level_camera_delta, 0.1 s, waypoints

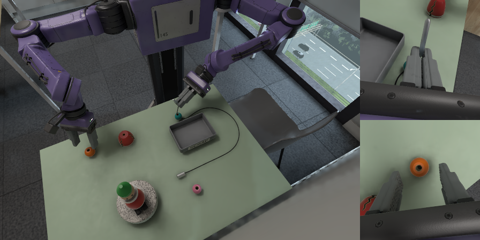R -341 609 291, -6 93 -36, -99 0 16, 58. L -11 594 449, -68 45 -58, -65 0 76, 6. Base. Camera 672, -1 85 53, 100 2 0

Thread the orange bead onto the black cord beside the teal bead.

R500502500 L500501499500500499495 B500500500
